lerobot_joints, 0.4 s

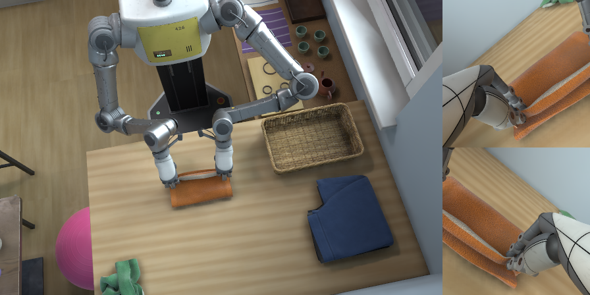R joints 21 18 -40 121 0 -94 47, 564 -99 39, 5 2 -100, 100 4 5, 0, tips 17 42 136, 26 59 137, 7 58 137, -12 52 131. L joints 53 47 -81 124 17 -78 91, 568 93 38, 5 -3 -100, -99 11 -5, 1, tips 17 -41 135, 26 -57 137, 6 -60 137, -11 -52 131. Torso joints 712. Base. Camera 1074 49 1534, -38 4 -92, 19 98 -4
{"right_j1.pos": 20.9, "right_j2.pos": 18.1, "right_j3.pos": -39.8, "right_j4.pos": 120.6, "right_j5.pos": -0.4, "right_j6.pos": -94.1, "right_j7.pos": 47.3, "right_grip.pos": 0, "right_thumb_x.pos": 17.0, "right_thumb_y.pos": 42.0, "right_thumb_z.pos": 135.6, "right_index_x.pos": 25.8, "right_index_y.pos": 58.7, "right_index_z.pos": 137.0, "right_middle_x.pos": 6.6, "right_middle_y.pos": 57.9, "right_middle_z.pos": 137.1, "right_ring_x.pos": -11.7, "right_ring_y.pos": 51.6, "right_ring_z.pos": 131.5, "left_j1.pos": 52.9, "left_j2.pos": 47.3, "left_j3.pos": -80.8, "left_j4.pos": 124.2, "left_j5.pos": 17.4, "left_j6.pos": -77.7, "left_j7.pos": 90.5, "left_grip.pos": 1, "left_thumb_x.pos": 16.9, "left_thumb_y.pos": -41.1, "left_thumb_z.pos": 135.3, "left_index_x.pos": 26.2, "left_index_y.pos": -57.3, "left_index_z.pos": 136.7, "left_middle_x.pos": 6.3, "left_middle_y.pos": -60.1, "left_middle_z.pos": 136.6, "left_ring_x.pos": -11.0, "left_ring_y.pos": -51.8, "left_ring_z.pos": 131.3, "t1.pos": 712.2, "forward.pos": 0.0, "left.pos": 0.0, "turn_left.pos": 0.0}

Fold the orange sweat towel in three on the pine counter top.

{"right_j1.pos": 21.8, "right_j2.pos": 18.4, "right_j3.pos": -39.7, "right_j4.pos": 119.9, "right_j5.pos": 0.9, "right_j6.pos": -94.1, "right_j7.pos": 47.8, "right_grip.pos": 0, "right_thumb_x.pos": 18.0, "right_thumb_y.pos": 51.1, "right_thumb_z.pos": 132.7, "right_index_x.pos": 23.8, "right_index_y.pos": 51.8, "right_index_z.pos": 134.0, "right_middle_x.pos": 6.6, "right_middle_y.pos": 54.0, "right_middle_z.pos": 134.2, "right_ring_x.pos": -11.7, "right_ring_y.pos": 54.6, "right_ring_z.pos": 131.5, "left_j1.pos": 53.2, "left_j2.pos": 47.1, "left_j3.pos": -80.5, "left_j4.pos": 123.4, "left_j5.pos": 18.5, "left_j6.pos": -77.3, "left_j7.pos": 89.9, "left_grip.pos": 0, "left_thumb_x.pos": 17.9, "left_thumb_y.pos": -49.0, "left_thumb_z.pos": 132.3, "left_index_x.pos": 24.2, "left_index_y.pos": -53.3, "left_index_z.pos": 134.7, "left_middle_x.pos": 6.3, "left_middle_y.pos": -56.1, "left_middle_z.pos": 134.6, "left_ring_x.pos": -11.0, "left_ring_y.pos": -55.8, "left_ring_z.pos": 131.3, "t1.pos": 712.2, "forward.pos": 0.2, "left.pos": 0.0, "turn_left.pos": 0.0}
